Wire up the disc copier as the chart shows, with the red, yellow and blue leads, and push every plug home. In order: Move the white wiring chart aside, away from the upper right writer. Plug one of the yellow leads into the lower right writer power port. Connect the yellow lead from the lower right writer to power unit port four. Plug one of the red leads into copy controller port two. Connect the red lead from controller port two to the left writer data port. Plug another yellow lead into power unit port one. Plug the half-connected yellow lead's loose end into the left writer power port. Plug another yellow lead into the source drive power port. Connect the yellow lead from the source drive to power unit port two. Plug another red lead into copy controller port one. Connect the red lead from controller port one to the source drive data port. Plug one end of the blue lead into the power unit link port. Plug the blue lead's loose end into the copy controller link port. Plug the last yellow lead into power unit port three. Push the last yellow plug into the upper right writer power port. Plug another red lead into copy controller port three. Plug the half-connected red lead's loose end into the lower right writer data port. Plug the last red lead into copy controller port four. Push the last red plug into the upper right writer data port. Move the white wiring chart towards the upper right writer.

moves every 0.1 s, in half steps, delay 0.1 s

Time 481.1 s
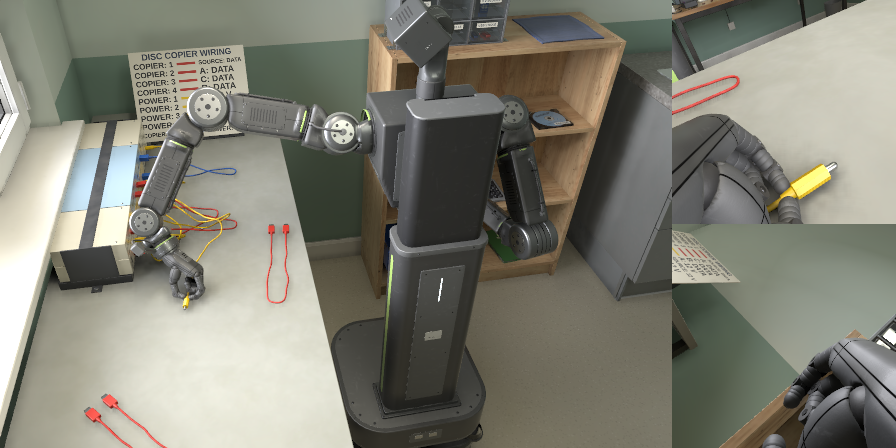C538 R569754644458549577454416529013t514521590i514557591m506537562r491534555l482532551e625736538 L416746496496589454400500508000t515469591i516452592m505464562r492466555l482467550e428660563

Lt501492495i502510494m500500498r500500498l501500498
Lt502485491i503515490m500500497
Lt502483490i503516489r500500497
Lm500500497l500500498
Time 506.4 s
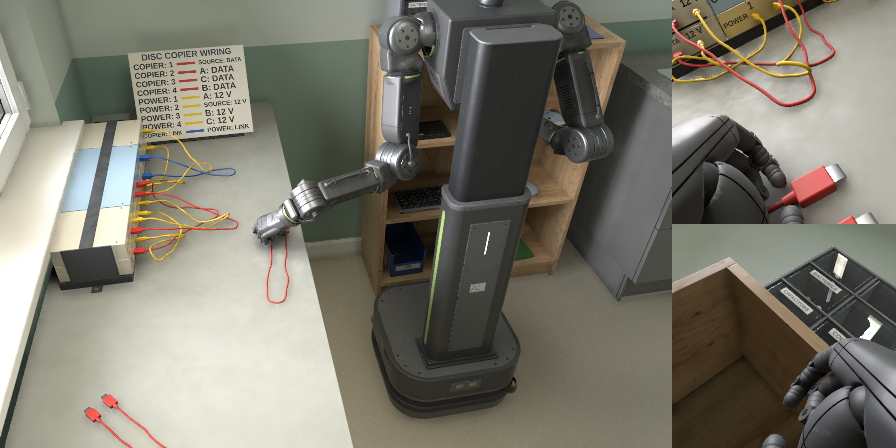C538 R607712689458549577454416529013t514521590i514557591m506537562r491534555l482532551e663694583 L459746554497594534600500508007t514474591i515447592m505463562r492466556l482467550e542707583

Lt500499500i501505500
Lt500498500i501505500
Lt500498500i500505500
Lt500497500i500505500
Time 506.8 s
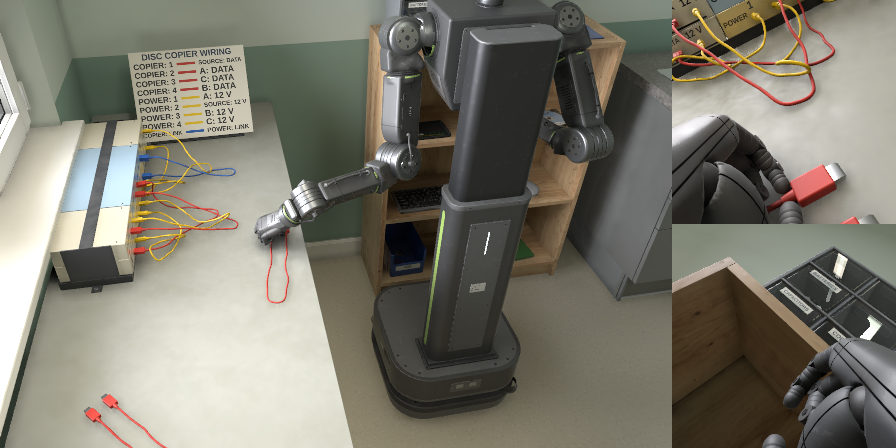C538 R607712689458549577454416529013t514521590i514557591m506537562r491534555l482532551e663694583 L459746554497594534600500508002t515472590i516453592m505463562r492466556l482467550e542707584

Lt500496500
Lt500498499i501503498
Lt501490495i502510494m500500498r500500498l500500499
Lt502484490i504515488m500500497l500500498
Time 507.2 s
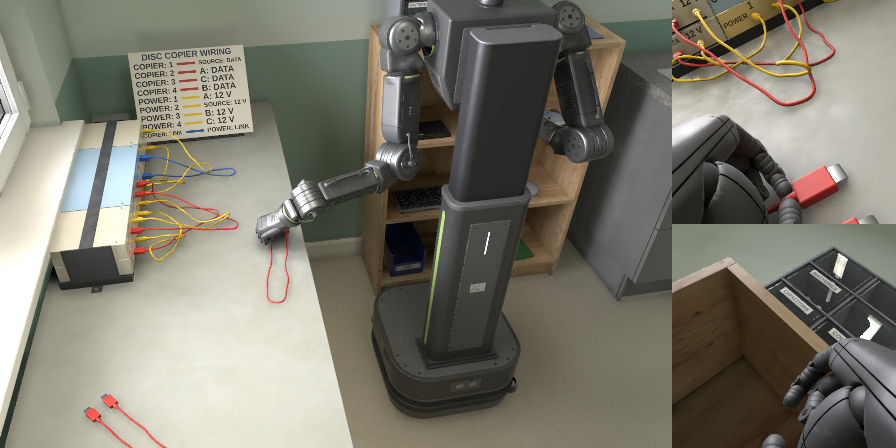C538 R607712689458549577454416529013t514521590i514557591m506537562r491534555l482532551e663694583 L459746554497594534600500508000t515471591i516456592m506463562r492466556l482467550e542707584

L500494500t501487493i502512492r500500497
L502486500t501492496i502508495m500500497l501500498
L502476502r500500498l501499498
L502470502i502508495m500500497r500500498
